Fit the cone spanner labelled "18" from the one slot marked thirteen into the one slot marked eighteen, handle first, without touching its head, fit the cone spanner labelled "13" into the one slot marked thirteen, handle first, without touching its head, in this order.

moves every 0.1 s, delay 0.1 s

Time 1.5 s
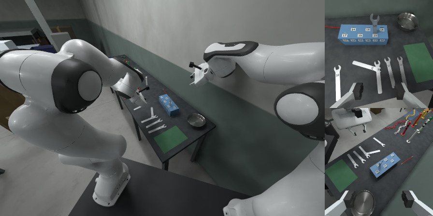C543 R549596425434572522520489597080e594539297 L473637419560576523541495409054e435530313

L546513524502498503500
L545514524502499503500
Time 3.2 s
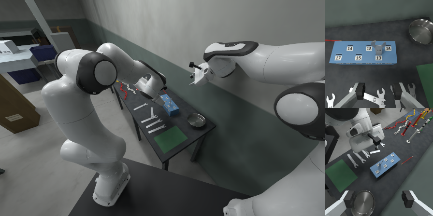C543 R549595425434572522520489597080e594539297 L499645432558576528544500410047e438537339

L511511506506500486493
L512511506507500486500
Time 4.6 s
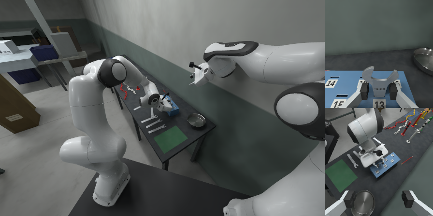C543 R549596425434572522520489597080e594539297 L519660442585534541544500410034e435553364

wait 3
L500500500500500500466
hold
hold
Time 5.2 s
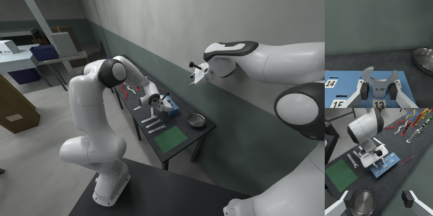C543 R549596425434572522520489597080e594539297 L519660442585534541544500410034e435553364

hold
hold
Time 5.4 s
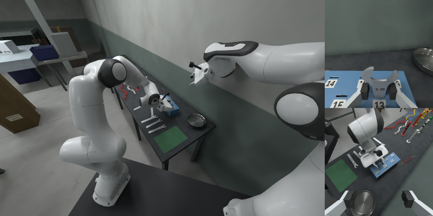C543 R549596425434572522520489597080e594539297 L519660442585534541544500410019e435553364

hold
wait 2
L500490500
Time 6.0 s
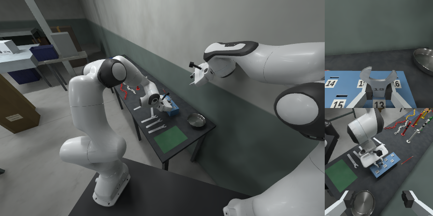C543 R549596425434572522520489597080e594539297 L519657442585534541544499410019e435551361

L500469500
L500466501
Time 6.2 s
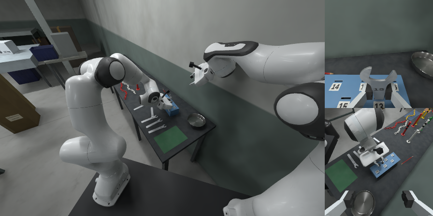C543 R549596425434572522520489597080e594539297 L518650442585534541544499410019e435547357

L502468503
L505477513
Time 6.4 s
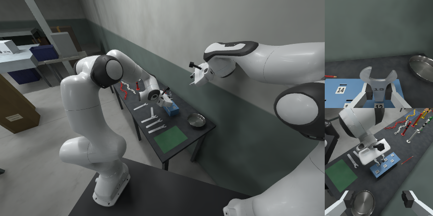C543 R549596425434572522520489597080e594539297 L519643442585534541544500410019e436544353

L508487523
L510498528501500500500
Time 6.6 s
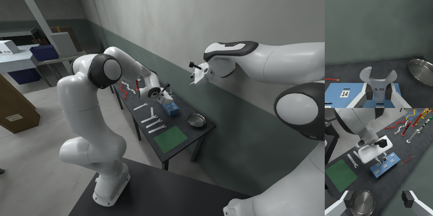C543 R549595425434572522520489597080e594539297 L520638446585534541544500410019e436545354

L509504525
L505509515
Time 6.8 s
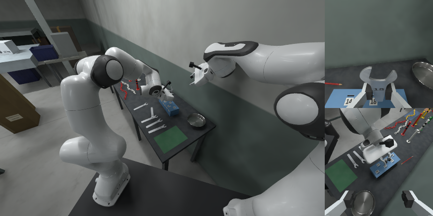C543 R549596425434572522520489597080e594539297 L522638452585534541543500410019e437549358

L502511506
L501509501
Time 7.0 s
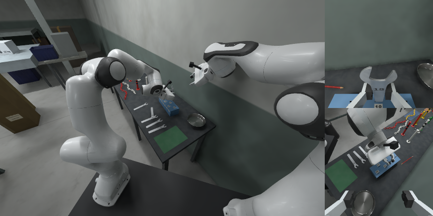C543 R549596425434572522520489597080e594539297 L523641455585534541543500410019e437551361

L500507500
L499504500
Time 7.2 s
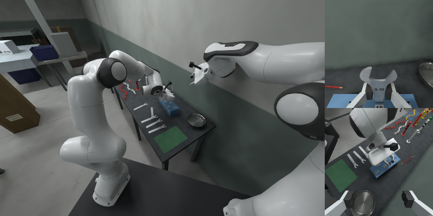C543 R549596425434572522520489597080e594539297 L523643455585534541544500410019e437551361

L500502500
hold
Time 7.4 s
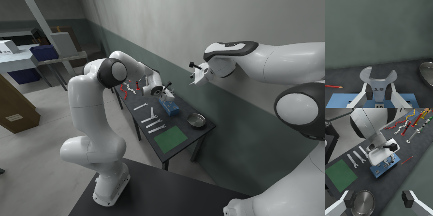C543 R549596425434572522520489597080e594539297 L523643455585534541544500410019e437552362

hold
hold
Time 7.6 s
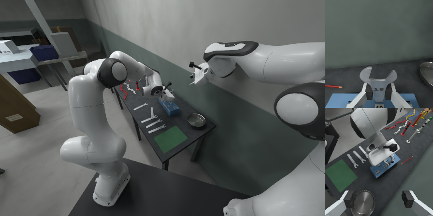C543 R549596425434572522520489597080e594539297 L523643455585534541544500410019e437552362

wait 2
L500503499
L500507499
L500513500
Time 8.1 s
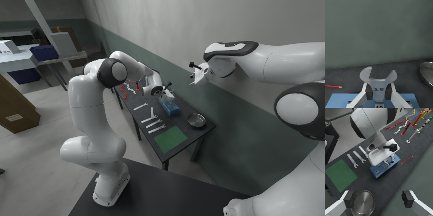C543 R549596425434572522520489597080e594539297 L523644455585534541544500410019e437552362

L500518500
L500523500
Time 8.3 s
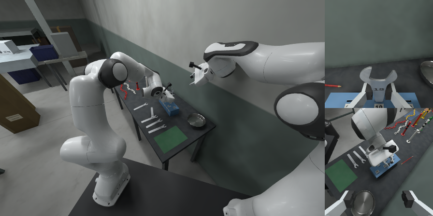C543 R549596425434572522520489597080e594539297 L523647455585534541544501410019e437554364

L500526500
L500523500
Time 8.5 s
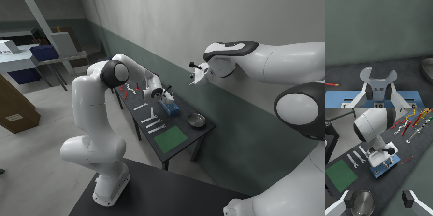C543 R549596425434572522520489597080e594539297 L523653455585534541544501410019e438557367

L499518500
L499511500
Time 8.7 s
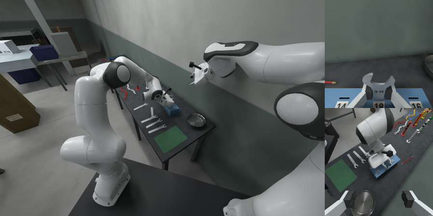C543 R549596425434572522520489597080e594539297 L523658455585534541543501410019e438559369

L500506500
hold
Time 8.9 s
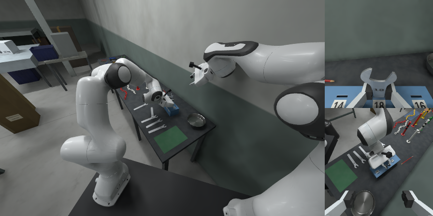C543 R549596425434572522520489597080e594539297 L523660455585534541544500410019e438560369

hold
hold
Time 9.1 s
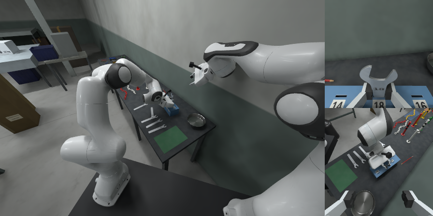C543 R549596425434572522520489597080e594539297 L523660455585534541544500410019e438560369

L500500500500500500515
hold
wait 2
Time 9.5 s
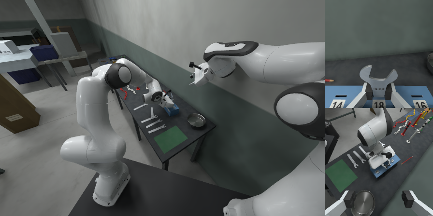C543 R549596425434572522520489597080e594539297 L523660455585534541544500410033e438560369

hold
hold
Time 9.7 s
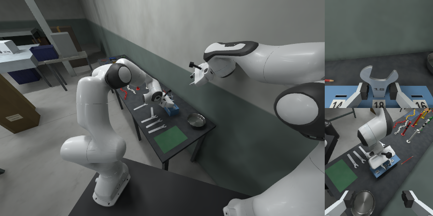C543 R549596425434572522520489597080e594539297 L523660455585534541544500410034e438560369

hold
hold
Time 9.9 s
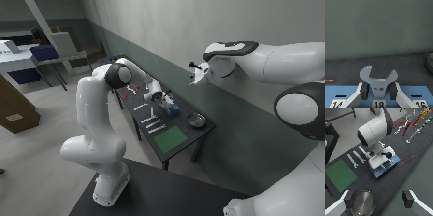C543 R549596425434572522520489597080e594539297 L523660455585534541544500410034e438560370

L489496495
L477492489500501501500
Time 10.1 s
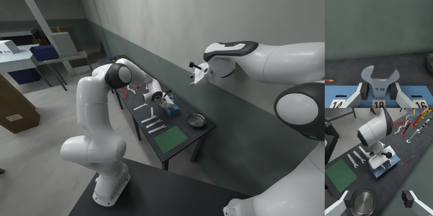C543 R549596425434572522520489597080e594539297 L523660454585534541544500410034e437559368

L466493486501503506500
R500500500 L464500485501506512500
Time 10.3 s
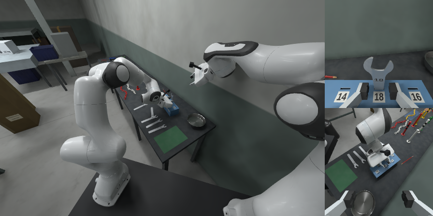C543 R549595425434572522520489597080e595539297 L517658452584535541543501410034e435554365

L464508488501509518500
L467514492502512522500
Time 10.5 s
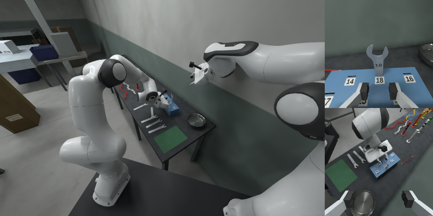C543 R549596425434572522520489597080e594539297 L508658448582544537538507408034e434551362

L469514495504514524500
L469511497505515525500
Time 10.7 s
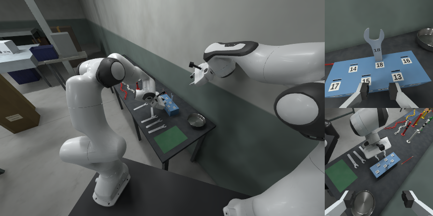C543 R549596425434572522520489597080e594539297 L501662447577557530526514405034e434550360

L471507500507515525500
L473504503508516524500
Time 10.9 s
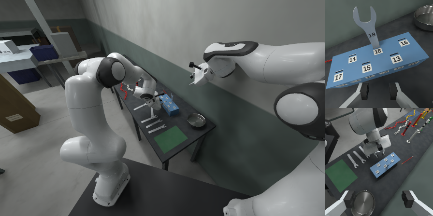C543 R548596425434572522520489597080e594539297 L495664446568569524512522403034e436548358

L477500503509517523500
L481498502510518522500
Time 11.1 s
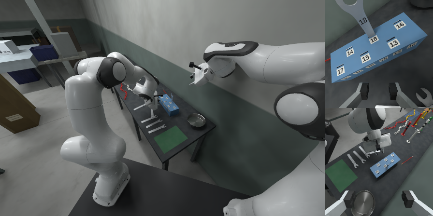C543 R549596425434572522520489597080e594539297 L489664447558579520495529404034e437547356

L487498499510520522500
L490498497510522522500
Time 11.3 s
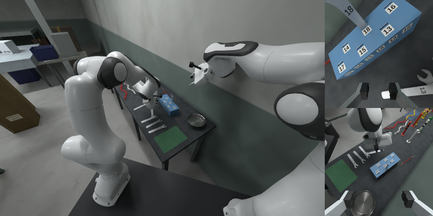C543 R549596425434572522520489597080e594539297 L485664447548586519476533409034e439546354

L494500492509524521500
L495502489508524520500
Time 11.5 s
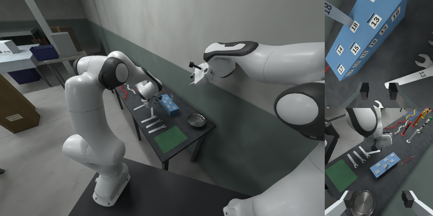C543 R549596425434572522520489597080e594539297 L483663446537591518455534417034e441545352

L494505485508523520500
L493506484508523519500
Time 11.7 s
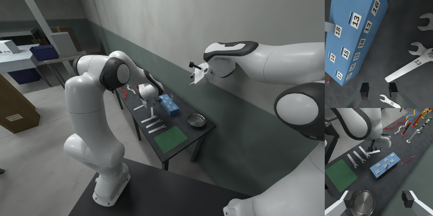C543 R549596425434572522520489597080e594539297 L482664444526595517436530429034e443544350

L492508483508522519500
L490510483508521518500
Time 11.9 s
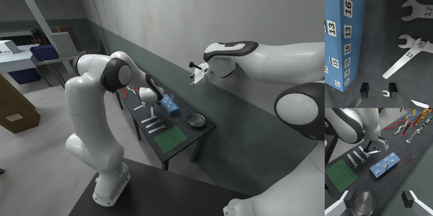C543 R549596425434572522520489597080e594539297 L481665440516597519421524444034e445543348

L489510483508522517500
L489509485509521516500
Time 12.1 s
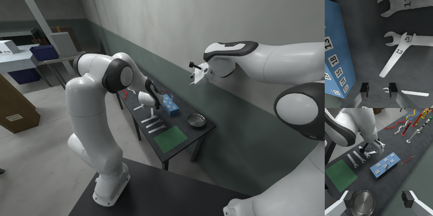C543 R549596425434572522520489597080e594539297 L478667436506597523410515459034e447542346

L492507487508517513500
L494505491506512509500
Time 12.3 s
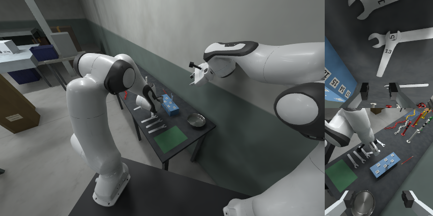C543 R549596425434572521520489597080e594539297 L476669433499596529403506475034e450542344

L496503496503507505500
L498503498501503503500
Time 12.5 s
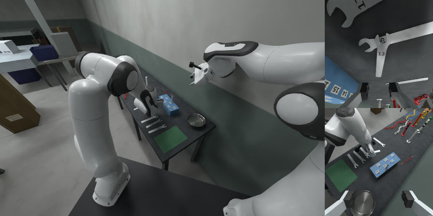C543 R549596425434572522520489597080e594539297 L475670431496594533401502483034e452542343

L499501499
hold
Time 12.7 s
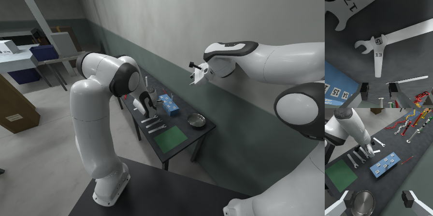C543 R549596425434572522520489597080e594539297 L475670431495594534401500484034e453542343

L499500500500500500500
L500500500
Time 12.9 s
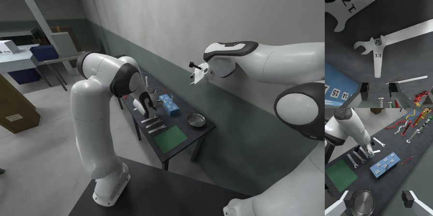C543 R549596425434572522520489597080e594539297 L475670431495594534401500485034e453542343

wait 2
L501508500500501500500
L501516499499501500500
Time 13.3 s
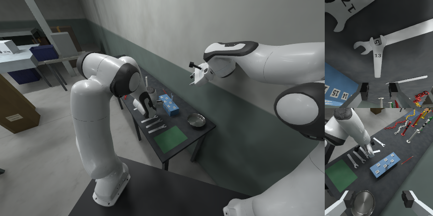C543 R549596425434572522520489597080e594539297 L475671431495594534401500485034e453543343

L501523499498501500500
R500500500 L501523499499502500500
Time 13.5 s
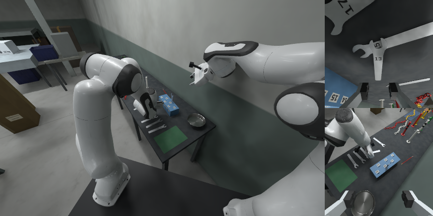C543 R549596425434572522520489597080e594539297 L475675431495594533401500485034e455546346

L501518499
L501510499
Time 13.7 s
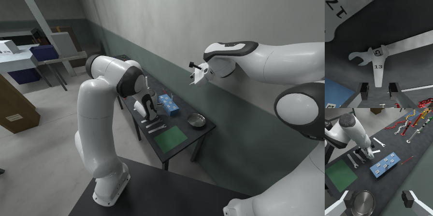C543 R549596425434572522520489597080e594539297 L475680430495595532401499487034e457548349

L500504500
hold
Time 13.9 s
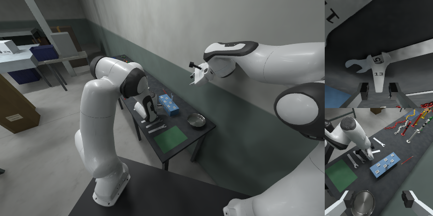C543 R549596425434572522520489597080e594539297 L475682430495595532401500487034e458549350

hold
hold
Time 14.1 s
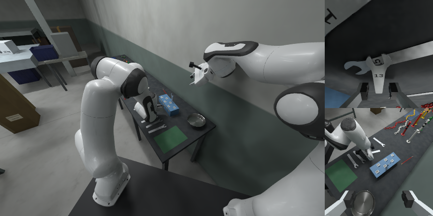C543 R549596425434572522520489597080e594539297 L475682430495595532401500487034e458549350

L500504500
L500507500
L500507500
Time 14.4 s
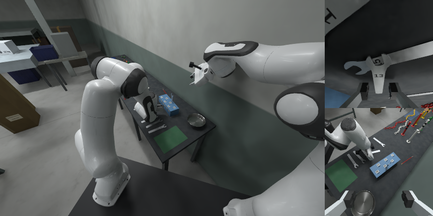C543 R549596425434572522520489597080e594539297 L475683430495595532401500487034e459550350

hold
hold
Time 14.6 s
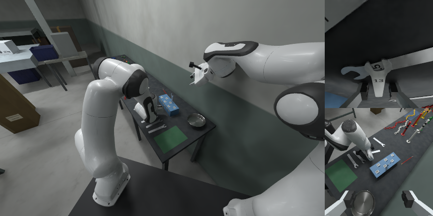C543 R549596425434572522520489597080e594539297 L475684430496595532401500487034e459550351

L500501500500500500466
hold
hold
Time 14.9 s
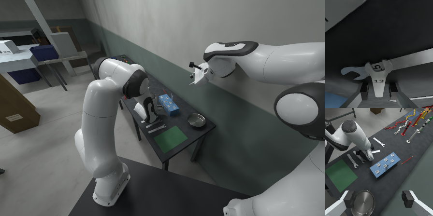C543 R549596425434572522520489597080e594539297 L475684430496595532401500487034e459550351

hold
hold
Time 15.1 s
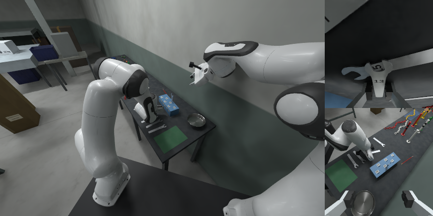C543 R549596425434572522520489597080e594539297 L475684430496595532401500487019e459550351

hold
hold
hold
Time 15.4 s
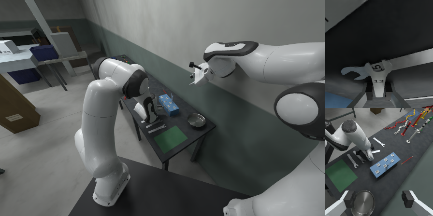C543 R549596425434572522520489597080e594539297 L475684430496595532401500487019e459550351

L500491500
L499480500499499500500
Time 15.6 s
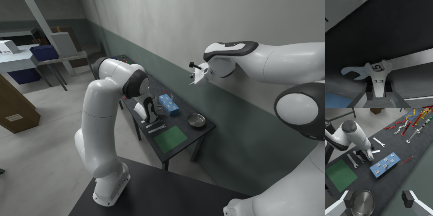C543 R549596425434572522520489597080e594539297 L475683430495595532401500487019e459550350

L498470500498495498500
L495467499495489497500
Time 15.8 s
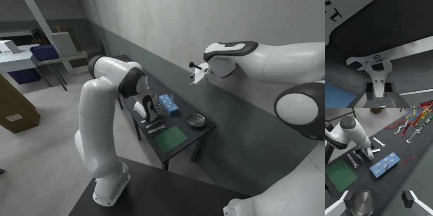C543 R549596425434572522520489597080e594539297 L475677430496595531401501484019e454545347

L492468498492479495500
L491471498489472492500
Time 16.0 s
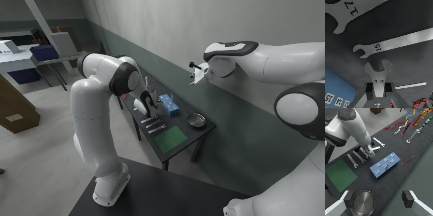C543 R549596425434572522520489597080e594539297 L473670430495597525405503469019e449541343

L497472499488469488500
L505471500490469485500
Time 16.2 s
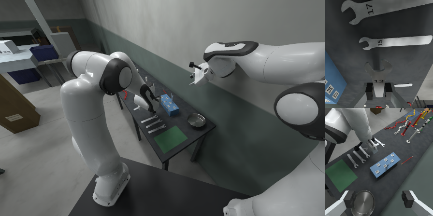C543 R549596425434572522520489597080e594539297 L472664430499599516415507447019e445538340

L512471503493471483500
L515472506496472481500
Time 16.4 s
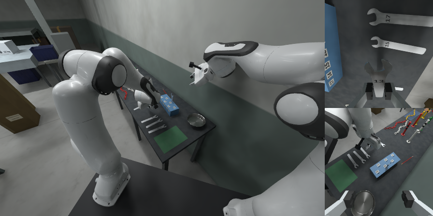C543 R549596425434572522520489597080e594539297 L474657430508599512431514429019e442537337

L518475509498473480500
L520477510499475479500
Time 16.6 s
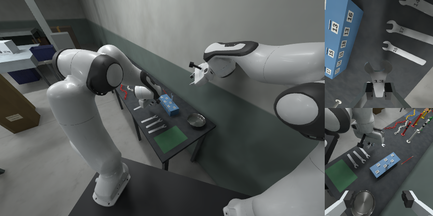C543 R549596425434572522520489597080e594539297 L478652432521597513450522416019e441536335

L519481511499476479500
L519483511499477479500
